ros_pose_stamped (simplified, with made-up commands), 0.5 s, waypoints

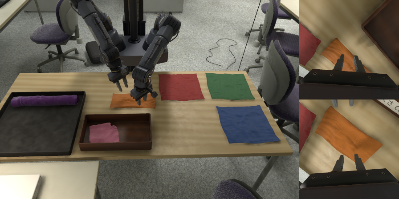R 450 -55 74, 3 22 -97, 65 -74 -15, 33. L 568 50 73, -24 0 -97, 63 -76 -16, 31. Base. Camera 1501 57 927, -74 3 -67, 3 100 1
right_pose: {position: {x: 0.4497, y: -0.0554, z: 0.0738}, orientation: {x: -0.933, y: -0.343, z: -0.053, w: 0.099}}
right_gripper: {position: 0.0331}
left_pose: {position: {x: 0.5677, y: 0.0505, z: 0.0734}, orientation: {x: -0.932, y: -0.341, z: 0.115, w: 0.041}}
left_gripper: {position: 0.0311}
base: {forward: 0.0000, left: 0.0000, turn_left: 0.000}

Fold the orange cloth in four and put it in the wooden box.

right_pose: {position: {x: 0.4295, y: -0.0186, z: 0.0644}, orientation: {x: -0.984, y: -0.125, z: -0.122, w: 0.035}}
right_gripper: {position: 0.0361}
left_pose: {position: {x: 0.5585, y: 0.0170, z: 0.0634}, orientation: {x: -0.983, y: -0.123, z: 0.136, w: 0.010}}
left_gripper: {position: 0.0371}
base: {forward: 0.0000, left: 0.0002, turn_left: 0.000}
